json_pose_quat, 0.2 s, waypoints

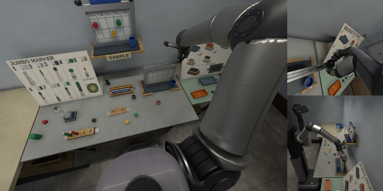R 562 -342 1007, 0 0 -100, 61 -79 0, 30, tips 13 18 104, 20 60 105, 6 61 105, -8 36 47. Base. Head -12 59. Camera 117 -15 1410, 50 -10 -86, -20 -98 0
{"arm": {"position": [0.562, -0.342, 1.007], "rotation": [0.001, 0.947, 0.322, -0.001], "gripper": 0.030, "thumb": [0.013, 0.018, 0.104], "index": [0.020, 0.060, 0.105], "middle": [0.006, 0.061, 0.105], "ring": [-0.008, 0.036, 0.047]}, "base": [0.000, 0.000, 0.000], "head": [-0.206, 1.028]}

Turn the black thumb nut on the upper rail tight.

{"arm": {"position": [0.562, -0.340, 1.007], "rotation": [-0.003, 0.811, 0.585, 0.001], "gripper": 0.029, "thumb": [0.013, 0.018, 0.105], "index": [0.020, 0.059, 0.106], "ring": [-0.008, 0.035, 0.048]}}
